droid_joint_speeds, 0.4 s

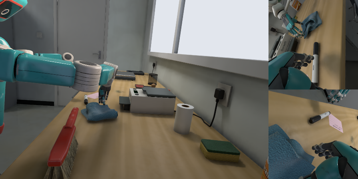R joints 87 36 -81 72 94 -68 -30, 431 -117 45, -9 -18 -98, 45 87 -20, 62, tips 10 -5 82, 14 67 83, 3 67 83, -8 68 80, -18 67 69. L joints 85 32 -73 52 111 -79 -69, 440 125 63, 0 0 -100, -9 100 0, 63, tips 10 8 81, 14 -68 82, 3 -70 83, -9 -70 81, -18 -67 68. Torso joints 324. Camera -61 -677 287, 77 60 -22, 63 -77 9

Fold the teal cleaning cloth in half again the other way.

[0.07, -0.17, -0.06, -0.16, -0.04, -0.14, -0.05, 0.36, 0.000, 0.027, -0.001, 0.001, -0.029, 0.000, 0.000, -0.027, 0.000, 0.000, -0.030, 0.000, 0.001, -0.019, 0.006, 0.00, 0.00, 0.00, 0.00, 0.00, 0.00, 0.00, 0.00, 0.000, 0.000, 0.000, 0.000, 0.000, 0.000, 0.000, 0.000, 0.000, 0.000, 0.000, 0.000, 0.000, 0.000, 0.000, 0.000]
